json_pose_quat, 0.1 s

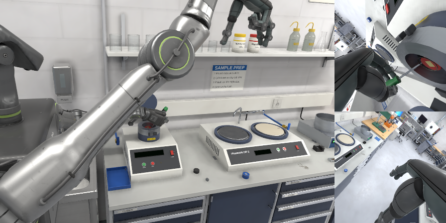R 710 42 827, 0 -1 -100, 100 1 0, 114, tips 18 -13 147, 28 124 148, 8 125 149, -12 48 79, -25 47 71. L 649 723 291, 50 86 -14, -73 50 47, 17, tips 18 -38 148, 29 -72 149, 7 -73 149, -12 -51 66, -26 -49 61. Camera 263 -644 902, 28 88 -38, 96 -28 5
{"right": {"position": [0.710, 0.042, 0.827], "rotation": [0.001, 0.703, 0.711, -0.004], "gripper": 0.114, "thumb": [0.018, -0.013, 0.147], "index": [0.028, 0.124, 0.148], "middle": [0.008, 0.125, 0.149], "ring": [-0.012, 0.048, 0.079], "little": [-0.025, 0.047, 0.071]}, "left": {"position": [0.649, 0.723, 0.291], "rotation": [0.472, -0.205, 0.726, 0.457], "gripper": 0.017, "thumb": [0.018, -0.038, 0.148], "index": [0.029, -0.072, 0.149], "middle": [0.007, -0.073, 0.149], "ring": [-0.012, -0.051, 0.066], "little": [-0.026, -0.049, 0.061]}}

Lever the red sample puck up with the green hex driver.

{"right": {"rotation": [0.000, 0.703, 0.711, -0.004], "little": [-0.025, 0.046, 0.072]}, "left": {"position": [0.651, 0.723, 0.290], "rotation": [0.453, -0.194, 0.738, 0.460], "gripper": 0.002, "thumb": [0.020, -0.056, 0.143], "index": [0.026, -0.061, 0.146], "middle": [0.007, -0.066, 0.145], "little": [-0.025, -0.049, 0.061]}}
